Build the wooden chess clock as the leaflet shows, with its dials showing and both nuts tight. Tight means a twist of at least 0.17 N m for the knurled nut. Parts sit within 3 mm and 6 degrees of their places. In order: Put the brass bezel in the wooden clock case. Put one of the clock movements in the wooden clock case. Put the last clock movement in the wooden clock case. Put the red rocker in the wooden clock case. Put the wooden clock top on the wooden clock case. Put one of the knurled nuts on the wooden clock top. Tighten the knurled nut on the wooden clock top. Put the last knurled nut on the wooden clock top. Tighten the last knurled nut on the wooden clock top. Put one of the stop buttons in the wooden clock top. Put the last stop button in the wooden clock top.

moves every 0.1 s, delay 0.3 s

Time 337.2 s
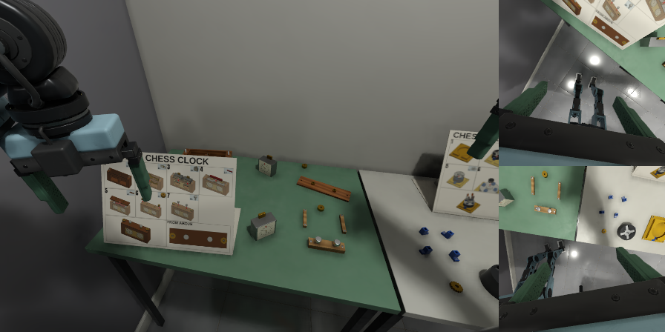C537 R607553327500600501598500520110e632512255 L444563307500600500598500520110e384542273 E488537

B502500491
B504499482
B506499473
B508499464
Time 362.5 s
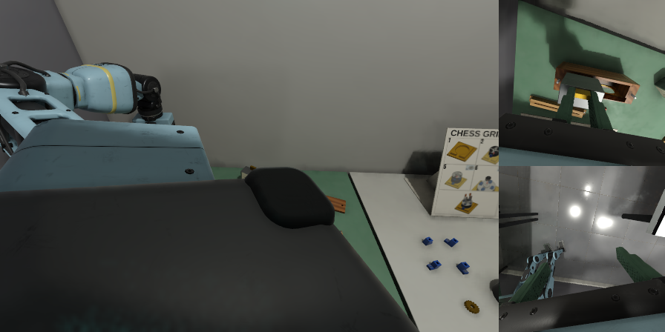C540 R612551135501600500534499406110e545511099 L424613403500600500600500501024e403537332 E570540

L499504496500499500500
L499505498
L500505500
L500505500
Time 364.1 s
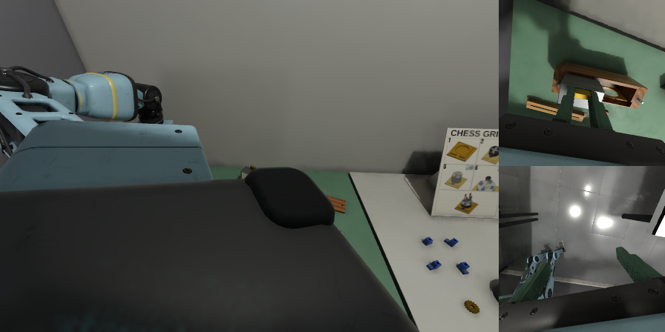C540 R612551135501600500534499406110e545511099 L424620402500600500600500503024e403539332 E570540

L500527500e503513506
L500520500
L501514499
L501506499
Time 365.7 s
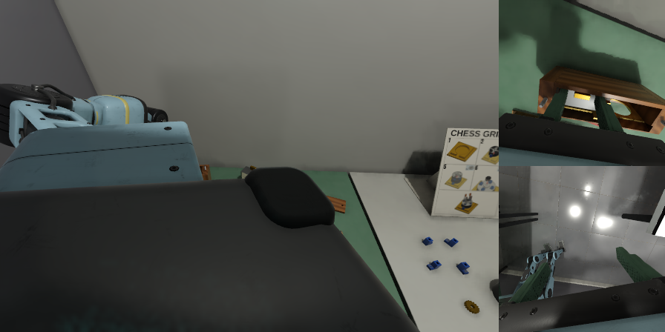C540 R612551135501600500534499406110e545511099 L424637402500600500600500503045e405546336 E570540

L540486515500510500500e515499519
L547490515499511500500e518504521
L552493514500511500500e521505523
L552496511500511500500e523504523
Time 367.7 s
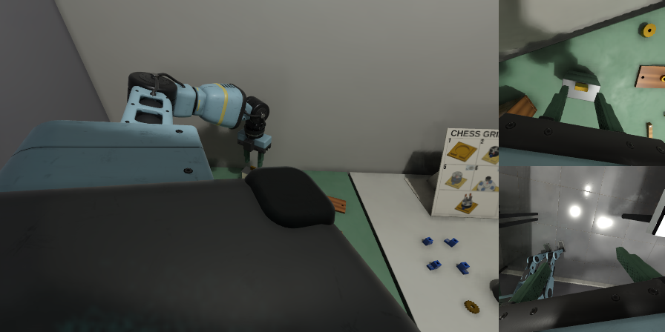C540 R612551135501600500534499406110e545511099 L503633407499600499583500444045e445550365 E570540

L498518499
L500513500
L500507500
hold
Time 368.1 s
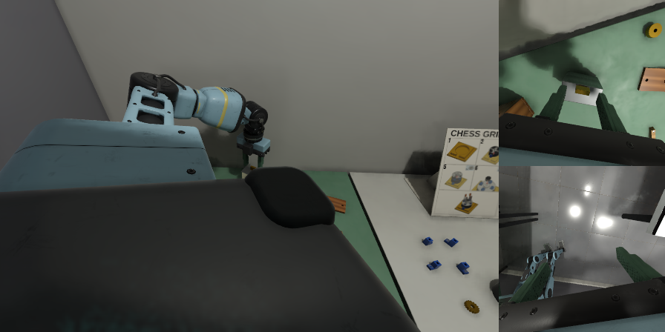C540 R612551135501600500534499406110e545511099 L503637407500600500584500446051e445551365 E570540

hold
hold
L500500500500500500460
L500500500500500500460
L500500500500500500460
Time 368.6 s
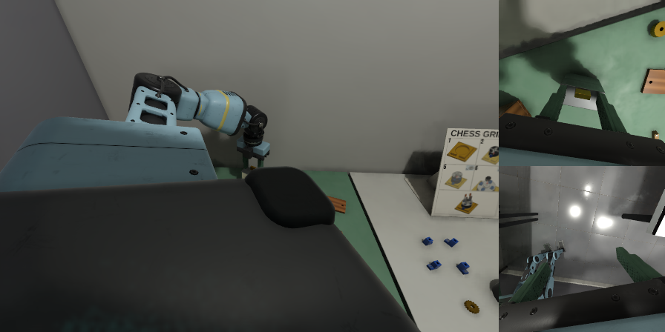C540 R612551135501600500534499406110e545511099 L503640407500600500584500446051e446551365 E570540

L500500500500500500472
hold
hold
L499495500500499500500
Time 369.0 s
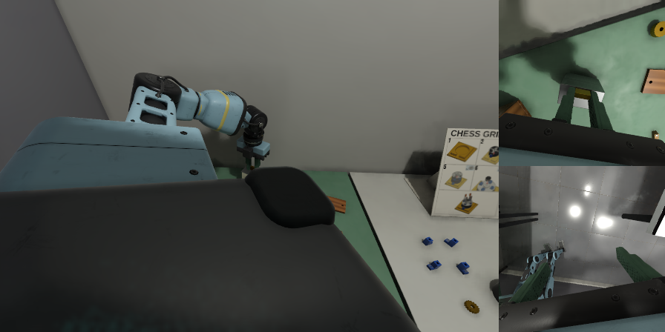C540 R612551135501600500534499406110e545511099 L503640407500600500584500446024e446551365 E570540

L496486499500498500500
L490475498500495500500
L481464496500490500500
L473459494500488500500e467493486
L469459494499487500500e466495483
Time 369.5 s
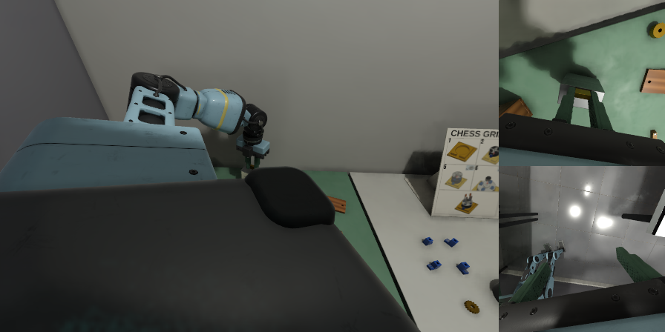C540 R612551135501600500534499406110e545511099 L502637407500600500585500447024e445551364 E570540

L467461494499486500500e468495482
L463463494499486500500e468495480
L461466495500487500500
L457472496500487501500
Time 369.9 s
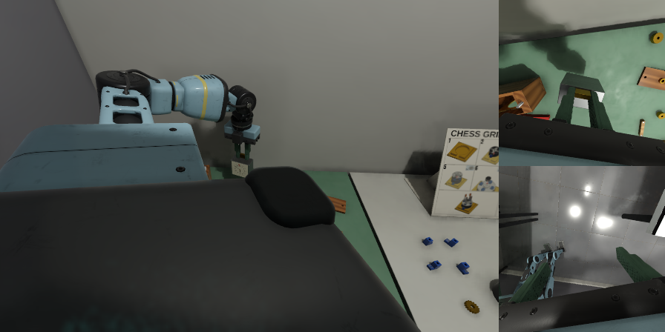C540 R612551135501600500534499406110e545511099 L492621405501600501592500462024e432547359 E570540

L453481497499487500500
L450492499499487500500e475497476
L450504500500487500500e478500477
L453515500500489500500e482501480
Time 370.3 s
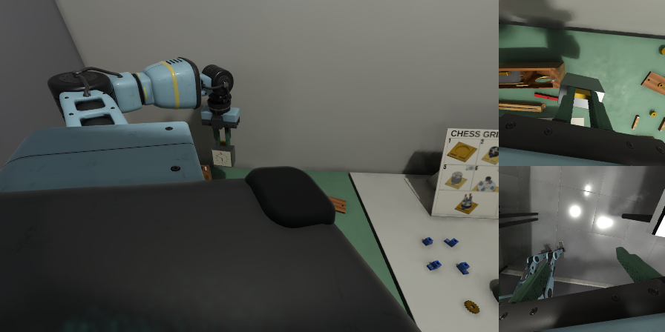C540 R613552135501600500534499406110e545511099 L475606403500600501598500482024e418545350 E570540

L463520500500493500500e487502485
L476520500e493503492
L487515500500499501500e497503497
hold
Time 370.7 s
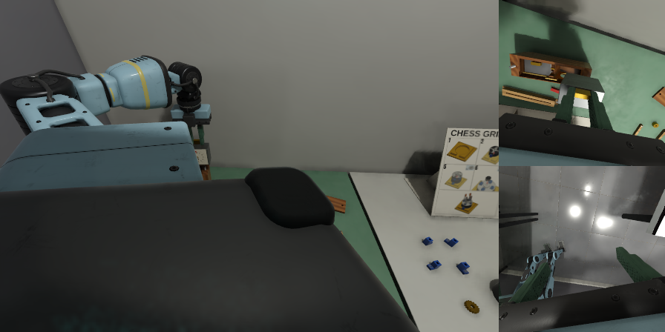C540 R612551135501600500534500406110e545511099 L453607403500600500600500500024e408544340 E570540

hold
hold
hold
L500501500500501500500
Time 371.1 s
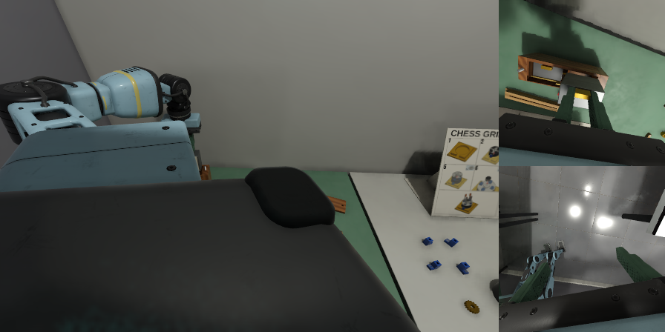C540 R612551135501600500534499406110e545511099 L446613403500600500600500503024e406545337 E570540

L500503501
L501505501501501500500
L501506500
L500505499
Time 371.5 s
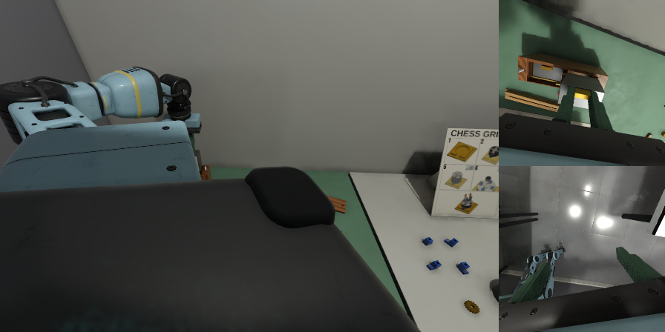C540 R612551135501600500534499406110e545511099 L446614403500600500600500502024e406545338 E570540

L500505500
L500505500
L500506500
L500505500
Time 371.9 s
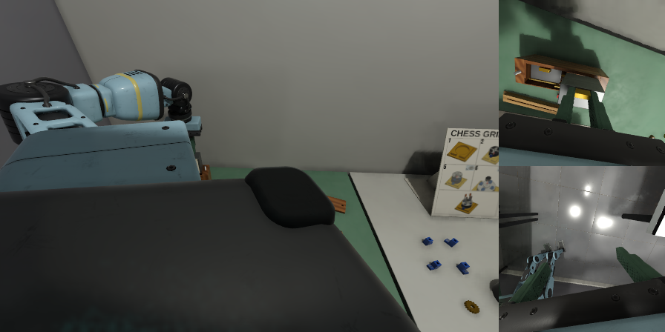C540 R612551135501600500534499406110e545511099 L446616403500600501600500502024e407546338 E570540

L500504500
L500502500
hold
hold
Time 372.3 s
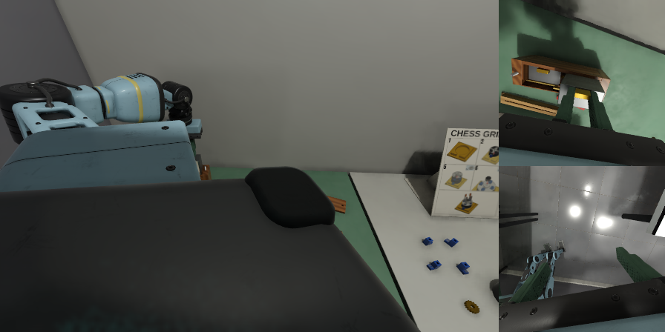C540 R612551135501600500534499406110e545511099 L446619403500600501600500502024e407546338 E570540

L500506500
L500512500
L500519500
L500525500e503509504
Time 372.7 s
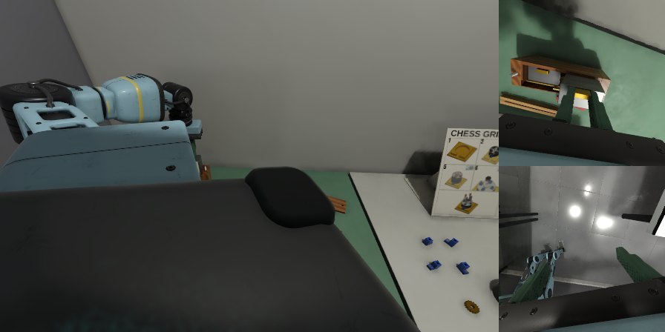C540 R612551135501600500534499406110e545511099 L446619403500600501600500502024e407546338 E570540

L500528500e504510505
L500527500e504508504
L500521500
L500514500
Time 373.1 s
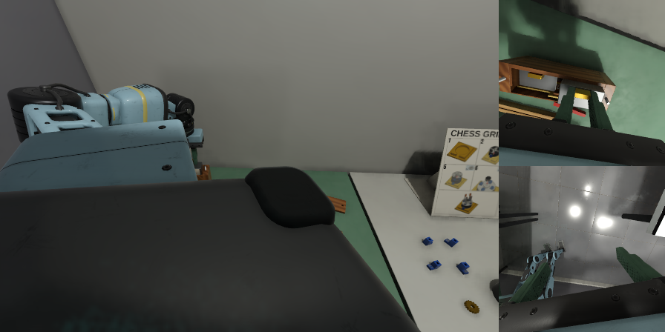C540 R612551135501600500534499406110e545511099 L446629403500600501600500502024e408548340 E570540

L501506500
hold
hold
L500500500500500500521
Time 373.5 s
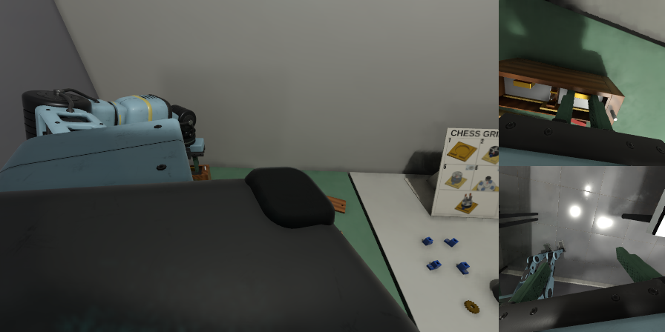C540 R612551135501600500534499406110e545511099 L446637403500600501600500502024e410551341 E570540

hold
hold
hold
L500496500
L500487500
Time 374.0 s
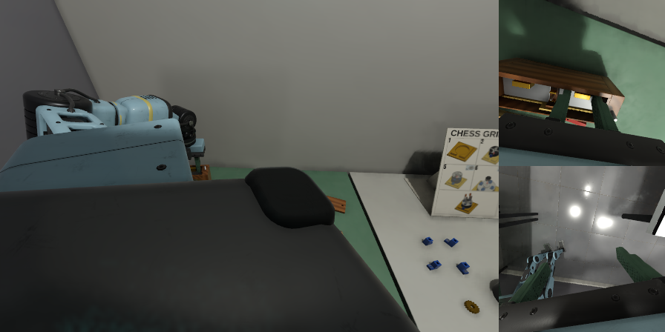C540 R612551135501600500534499406110e545511099 L446637403500600501600500502041e410551342 E570540

L498481494500495500500
L493480484500484500500
L489483475500475500500e481493476
L486488466499469500500e479494471
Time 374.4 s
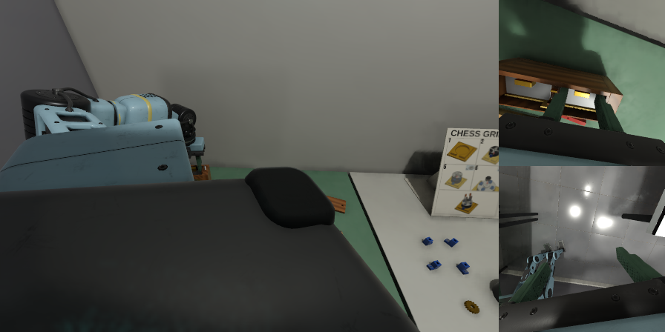C540 R612551135501600500534499406110e545511099 L446635403500600501600500502045e409550341 E570540

L487495462499466499500e480494469
L487502460500465500500e482494468
L492513465500465500500e487499476
L499526474499465499500e496498492
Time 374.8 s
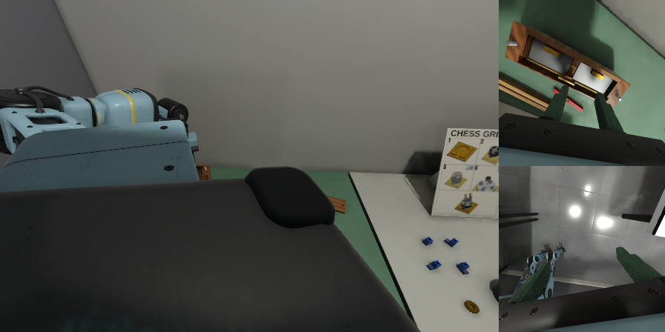C540 R612551135501600500534499406110e545511099 L442628393500600501594500535045e402547332 E570540

L504535483499466499500e503499506
L505538490500467500500e505507510
L504533494500472500500
L502525496500479500500
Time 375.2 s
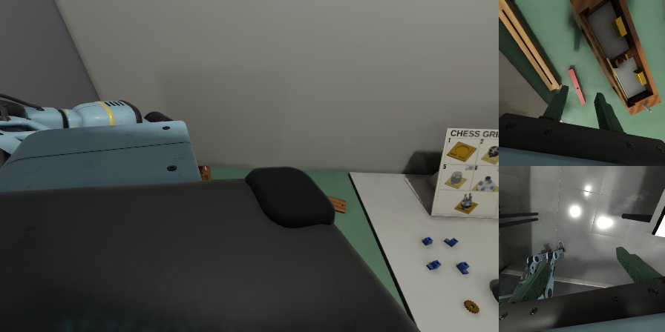C540 R612551135501600500534500406110e545511099 L439633378500600500564500577045e397545323 E570540

L501515498500487500500
L500507499500494500500
hold
hold
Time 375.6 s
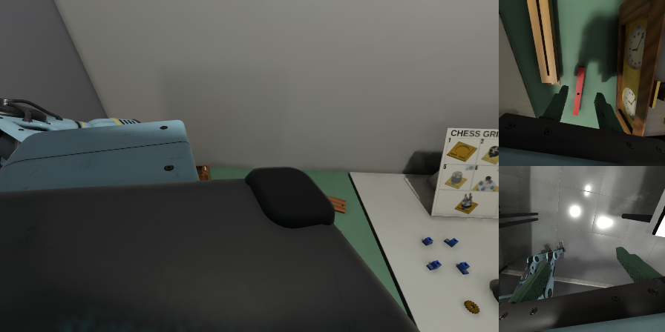C540 R612551135501600500534499406110e545511099 L440647375500600500527500596045e399549326 E570540

hold
L498501499
L496504498500500499500e500496500
L497510498e504494507
L499515500
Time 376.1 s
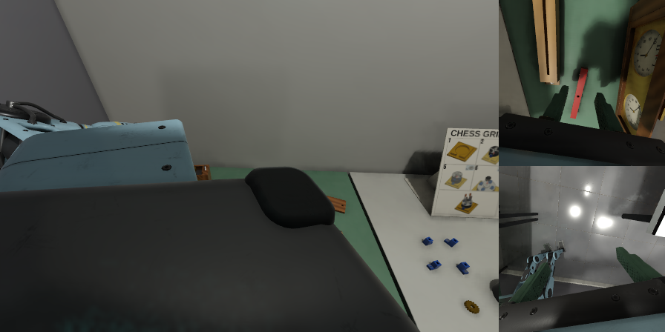C540 R612551135501600500534499406110e545511099 L440649375500600500522500598045e399549327 E570540

L500516500
L501513500
L500507500
hold
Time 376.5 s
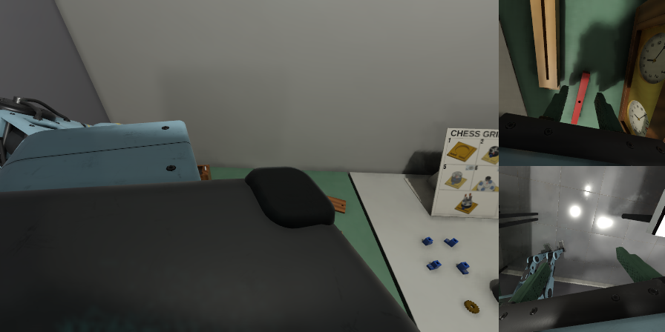C540 R612551135501600500534499406110e545511099 L439653374501600500522500598045e400548329 E570540

hold
hold
L500500500500500500460
L500500500500500500460
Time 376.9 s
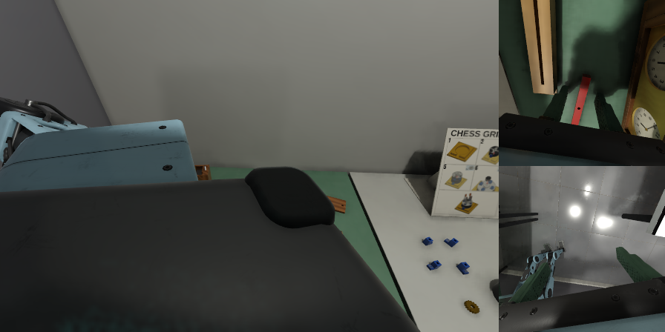C540 R612551135501600500534499406110e545511099 L439656374501600500522500598045e401550330 E570540

L500500500500500500465
hold
hold
hold
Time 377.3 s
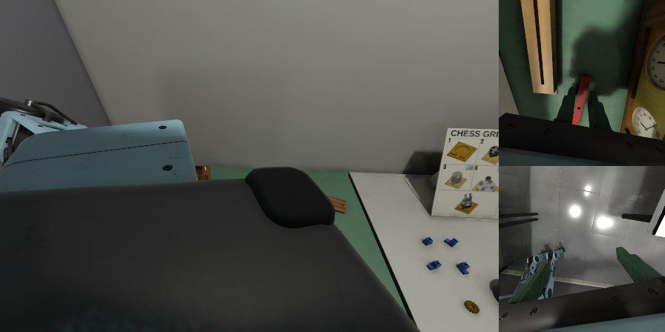C540 R612551135501600500534499406110e545511099 L439656374501600500522500598014e401550330 E570540

L500495500
L500487501
L499476502
L498466505e494486488
L496459508500499500500e493485486
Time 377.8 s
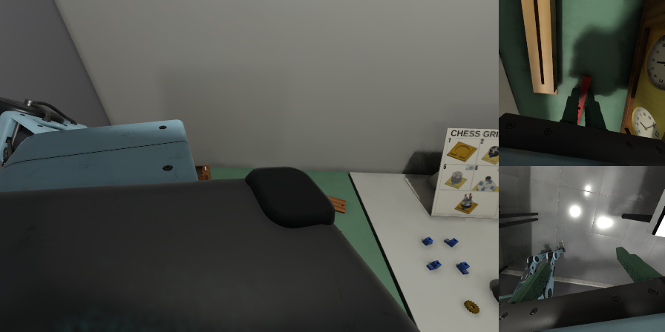C540 R612551135501600500534499406110e545511099 L439656374501600500522500598011e401549330 E570540

L494456512500497500500e495484488
L491460519500494500500e498487495
L488469529500490501500e503494504
L487482537500488500500e507501513
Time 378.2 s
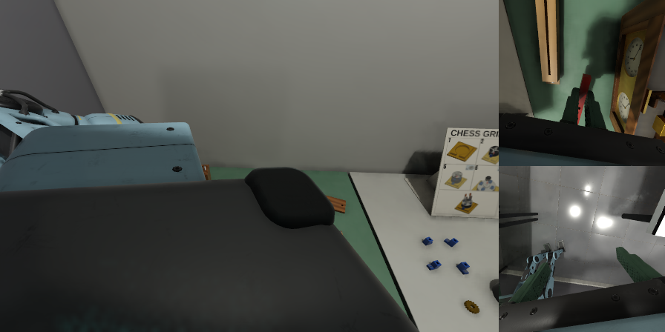C540 R612551135501600500534499406110e545511099 L438642376501600500521500598011e398543325 E570540

L488495540500488500500e511507521
L490503536500490500500e512509521
L493507526500494501500e510509517
L496507514501497501500
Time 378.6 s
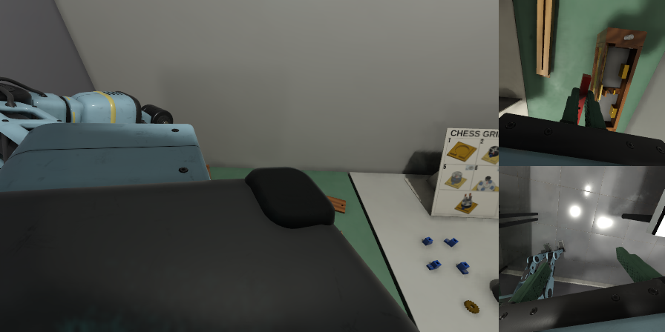C540 R612551135501600500534499406110e545511099 L434628388500600500508500600011e399540327 E570540

L498503506
hold
hold
hold
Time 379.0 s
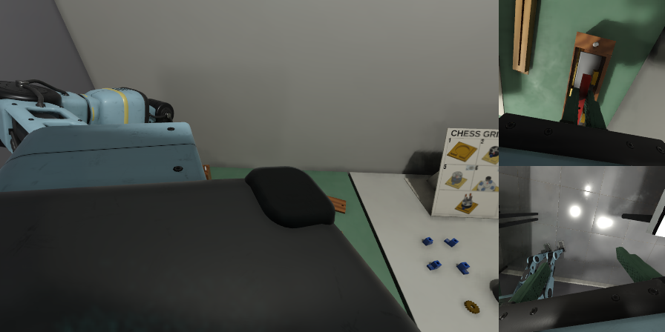C540 R612551135501600500534499406110e545511099 L431630399500600500498500600011e404544334 E570540

L500501500
L500502500499501499500
L500504500
L499505500
L500505500
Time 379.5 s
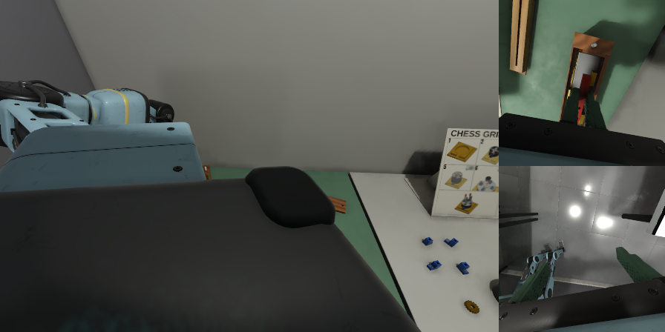C540 R613552135501600500534499406110e545511099 L431631400500600500498500600011e404544334 E570540

L500505500
L500506500
L500506500
L500506500
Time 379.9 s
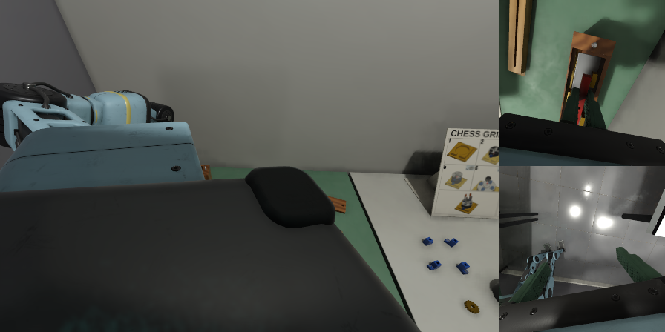C540 R613551135501600500534499406110e545511099 L431633400501600500498500600011e404545335 E570540

L500506500
L500505500
hold
hold
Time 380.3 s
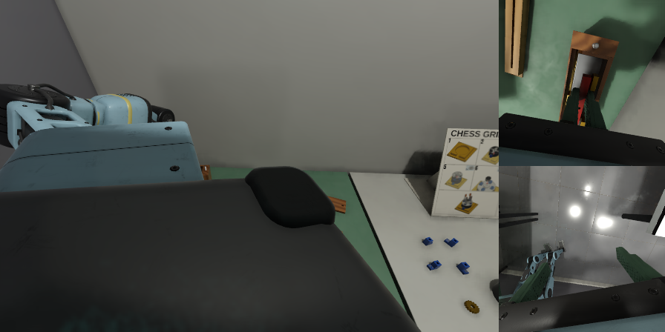C540 R613551135501600500534499406110e545511099 L430636400501600500498500600011e405546335 E570540

L500500500500500500514
L500500500500500500505
hold
hold
